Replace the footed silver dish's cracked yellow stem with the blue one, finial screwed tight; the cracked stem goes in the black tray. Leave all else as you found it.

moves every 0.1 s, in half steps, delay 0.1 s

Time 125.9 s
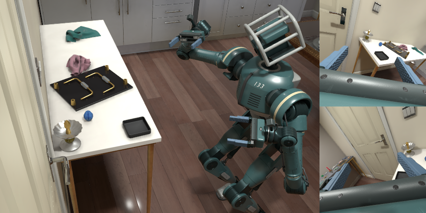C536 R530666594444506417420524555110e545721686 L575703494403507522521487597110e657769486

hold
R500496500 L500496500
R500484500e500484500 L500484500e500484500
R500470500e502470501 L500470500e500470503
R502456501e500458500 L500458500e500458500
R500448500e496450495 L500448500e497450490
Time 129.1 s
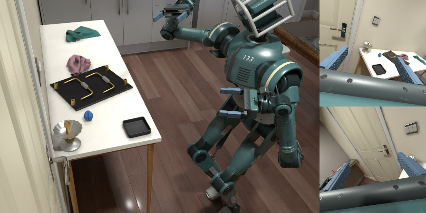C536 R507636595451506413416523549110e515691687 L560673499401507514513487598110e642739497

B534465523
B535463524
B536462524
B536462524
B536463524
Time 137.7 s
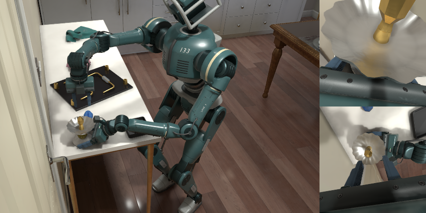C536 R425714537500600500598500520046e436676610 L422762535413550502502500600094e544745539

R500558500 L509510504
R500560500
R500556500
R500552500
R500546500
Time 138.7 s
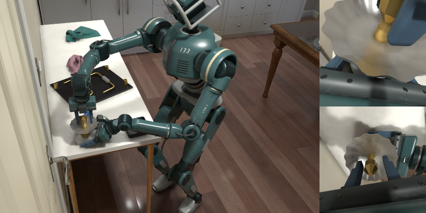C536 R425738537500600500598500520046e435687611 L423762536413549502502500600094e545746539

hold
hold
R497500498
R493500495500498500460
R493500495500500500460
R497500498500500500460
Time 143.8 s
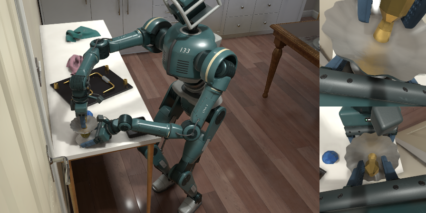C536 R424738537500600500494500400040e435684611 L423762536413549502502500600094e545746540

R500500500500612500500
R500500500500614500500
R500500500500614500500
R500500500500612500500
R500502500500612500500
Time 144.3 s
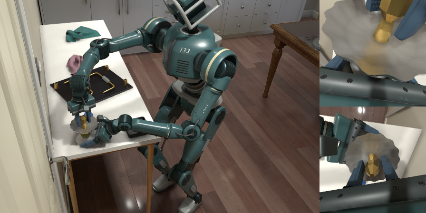C536 R424738537500600500411500455040e435684611 L423762536413549502502500600094e546746540

R500502500499612502500
R500500500499614502500
R500500500500614500500
R500500500500612500500
R500500500500612500500
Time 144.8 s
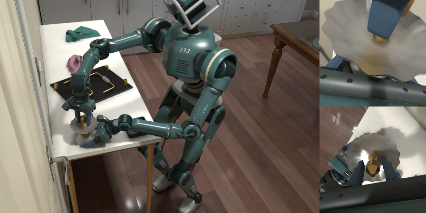C536 R424738537500600500416500554040e435685611 L423762536413549502502500600094e546746540

R500500500500614500500
R498502499500614500500
R498500499500612500500
R500500500500612500500
R500500500500614500500
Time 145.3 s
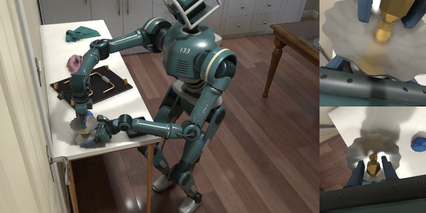C536 R424738536500600499504501600040e435685611 L423762536413549502502500600094e546746540

R500502500500614500500
R500500500500612500500
R500500500500612500500
R500500500500612500500
R500500500500604500460
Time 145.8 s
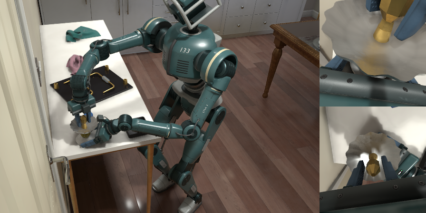C536 R424738537500600500588500547040e435686611 L423762536413549502502500600094e545746540

R500500500500568500500
hold
R498500499500504500500
hold
hold
R498500499500456500500
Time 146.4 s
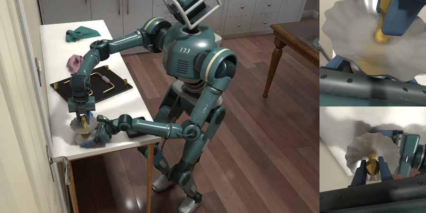C536 R424738537500600500598500518027e435686611 L423762536413549502502500600094e545746540

R498500499500412500500
R498500499500390500500
R498500499501386498500
R498500499501386498500
R498500499500386500500
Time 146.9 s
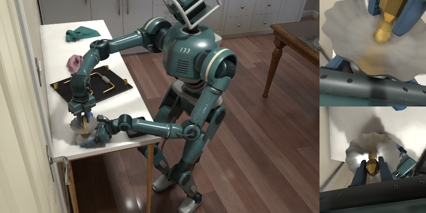C536 R425738537500600500554500584027e435686611 L423762536413549502502500600094e545746539

R498500499500384500500
R497500498501384498500
R497500498501384498500
R497500498500386500500
R497502498500386500500
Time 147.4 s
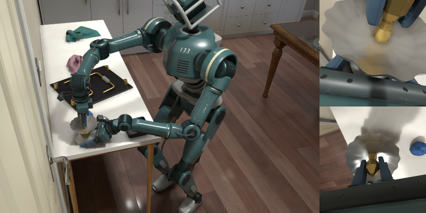C536 R425738537500600500454500589027e435685611 L423762536413549502502500600094e545746539

R497502498500386500500
R498500496500384500500
R498500496502384501500
R498500496500384500500
R498502496500386500500
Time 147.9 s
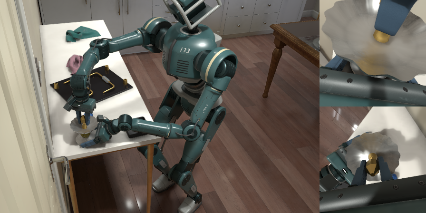C536 R424738537500600500400500505027e435684611 L423762536413549502502500600094e545746539

R498502496500386500500
R500500497500384500500
R500500497500384500500
R500500497500386500500
R500500497500386500500
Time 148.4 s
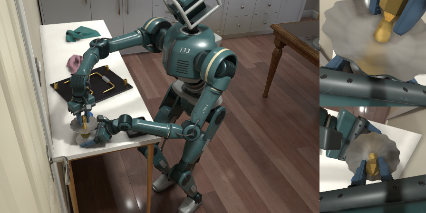C536 R424738537500600500445500416027e435684611 L423762536413549502502500600094e546746539

R500502497500384500500
R500502497500384500500
R500500497500384500500
R500500497500386500500
R500500497500386500500
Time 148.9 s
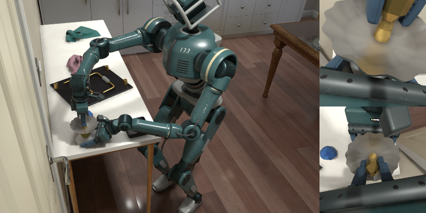C536 R424738537500600500545500411027e435683611 L423762536413549502502500600094e546746539

R501502498500388500500
R500502500500396500513
R498502499500432500500
R498500499500474500500
hold
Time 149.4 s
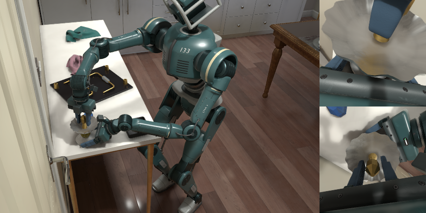C536 R424738536500600500596500471040e435683611 L423762536413549502502500600094e546746540

hold
hold
R500500500500546500500
R500500500500592500500
R500502500500610500500
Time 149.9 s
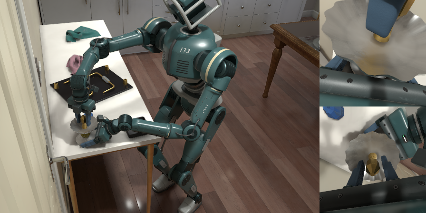C536 R424738536500600500582500442040e435683611 L423762536413549502502500600094e546746540

R500502500500612500500
R500500500500612500500
R500500500500612500500
R500500500500614500500
R500500500500614500500
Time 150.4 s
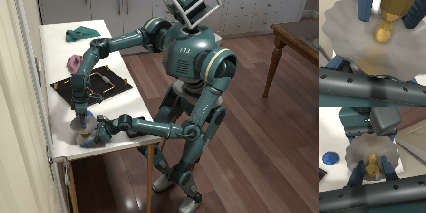C536 R424738537500600500492500400040e435684611 L423762536413549502502500600094e546746540

R498500499500612500500
R498500499500612500500
R500500500500614500500
R500500500500614500500
R500500500500612500500
